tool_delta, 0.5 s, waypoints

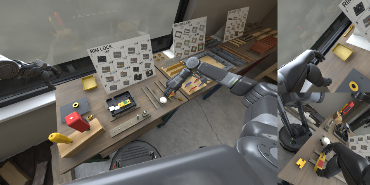R 234 530 371, 0 100 0, -87 0 -49, 59, tips 15 12 125, 23 86 126, 7 86 125, -10 41 63, -22 39 57. L -443 386 340, 0 100 0, 19 0 -98, 66, tips 15 -6 124, 23 -87 125, 7 -87 125, -10 -40 66, -21 -39 59. Base. Head -11 51. Camera 556, 1 82 58, 100 -1 0

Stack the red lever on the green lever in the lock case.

R500500488499500500484t501514498i500495500m500494499r500501498l500501498 L500500500500500500499t500500500i500500500m500500500r500500500l500500500 B500500500
